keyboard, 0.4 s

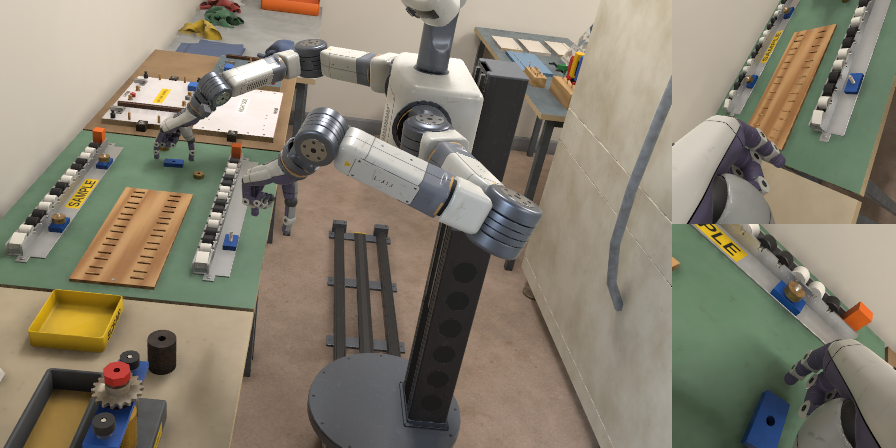R -355 792 1737, 0 100 -1, -100 0 -9, 53, tips 15 0 124, 15 93 126, 6 43 74, -10 40 66, -21 39 59. L -47 588 1070, 0 100 0, 76 0 -65, 41, tips 15 -8 125, 15 -86 126, 6 -43 75, -10 -41 66, -21 -39 59. Base. Camera 813, 6 48 88, 99 -12 0

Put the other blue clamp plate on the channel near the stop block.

R> f8 x8 thumb 0 6 0 index 0 -4 0
